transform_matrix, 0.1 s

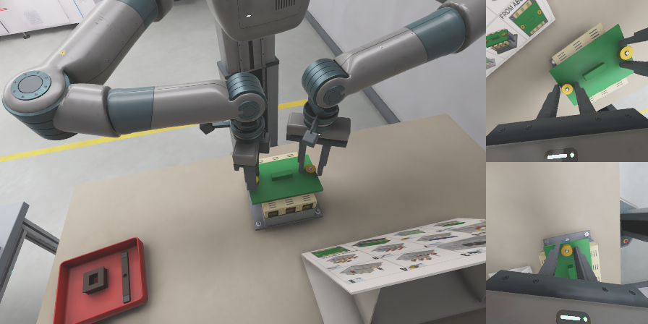R 472 -204 117, 0 0 -100, -87 50 0, 36. L 501 -54 117, 0 0 -100, -57 -82 0, 36. Base. Camera 851 -314 676, -61 15 -78, 34 94 -9
right matrix: -0.498 -0.867 0.002 0.472 -0.867 0.498 -0.003 -0.204 0.001 -0.003 -1.000 0.117; gripper: 0.036
left matrix: 0.819 -0.573 0.000 0.501 -0.573 -0.819 0.001 -0.054 -0.001 -0.001 -1.000 0.117; gripper: 0.036
base: 0.000 0.000 0.000

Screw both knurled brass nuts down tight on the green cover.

right matrix: 0.060 -0.998 0.001 0.472 -0.998 -0.060 0.000 -0.204 0.000 -0.001 -1.000 0.117
left matrix: 1.000 -0.026 -0.002 0.500 -0.026 -1.000 0.002 -0.054 -0.002 -0.002 -1.000 0.117
